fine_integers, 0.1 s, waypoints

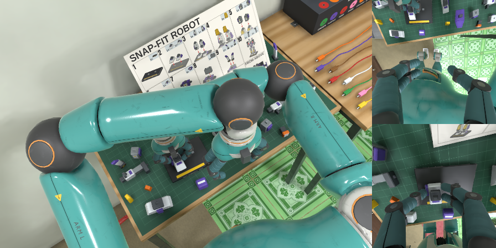R 440 68 46, 0 -2 -100, 7 -100 2, 27, tips 0 -22 145, 12 21 147, -12 22 146. L 277 -46 275, 0 0 -100, 0 -100 0, 54, tips 0 36 145, 12 -35 146, -12 -35 146. Base. Camera 64 62 898, 48 -6 -88, -34 -93 -12
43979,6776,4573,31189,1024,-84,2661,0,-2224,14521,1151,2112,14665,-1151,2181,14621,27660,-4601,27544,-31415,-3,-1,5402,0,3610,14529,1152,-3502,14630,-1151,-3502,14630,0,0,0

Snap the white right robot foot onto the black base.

44602,6810,3770,31225,979,-43,1222,0,-1357,14255,1151,1353,14436,-1151,1640,14475,27737,-4589,27506,-31414,-3,-3,5463,0,3651,14532,1152,-3539,14634,-1151,-3539,14634,-4,-1,-3
